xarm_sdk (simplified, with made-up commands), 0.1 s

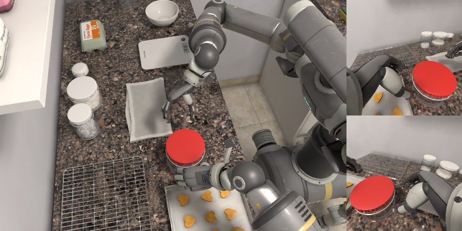R 613 -58 123, 3 57 -82, 100 -5 0, 62, tips 12 2 105, 17 76 105, 3 76 105, -11 77 102, -23 78 91. L 614 112 125, 3 -57 -82, -100 -5 0, 62, tips 12 -2 104, 18 -77 105, 3 -77 105, -10 -77 102, -23 -78 91. Camera 688 432 871, -6 -56 -83, -98 17 -4
right.set_servo_cartesian([613.4, -58.1, 123.5, 179.9, -34.7, 87.0])
right.set_gripper_position(652)
right.move_thumb(12.2, 1.7, 104.8)
right.move_index(17.4, 76.2, 105.5)
right.move_middle(3.4, 76.1, 105.4)
right.move_ring(-10.6, 76.8, 102.2)
right.move_little(-23.4, 78.1, 90.6)
left.set_servo_cartesian([613.6, 111.5, 125.2, -179.8, -34.9, -87.1])
left.set_gripper_position(653)
left.move_thumb(12.1, -2.1, 104.1)
left.move_index(17.7, -76.6, 105.4)
left.move_middle(3.1, -76.6, 105.4)
left.move_ring(-10.4, -76.7, 101.9)
left.move_little(-22.9, -78.2, 90.6)

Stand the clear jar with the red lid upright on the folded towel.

right.set_servo_cartesian([612.6, -55.7, 123.4, 180.2, -35.1, 87.0])
right.set_gripper_position(650)
right.move_index(17.4, 76.4, 105.4)
right.move_middle(3.4, 75.6, 105.4)
right.move_ring(-10.6, 77.0, 102.2)
right.move_little(-23.1, 78.1, 90.6)
left.set_servo_cartesian([613.0, 112.8, 122.5, -179.9, -34.8, -87.1])
left.move_thumb(12.1, -2.2, 104.1)
left.move_index(17.7, -76.2, 105.3)
left.move_middle(3.1, -76.3, 105.4)
left.move_ring(-10.4, -76.9, 101.9)
left.move_little(-22.9, -78.5, 90.7)
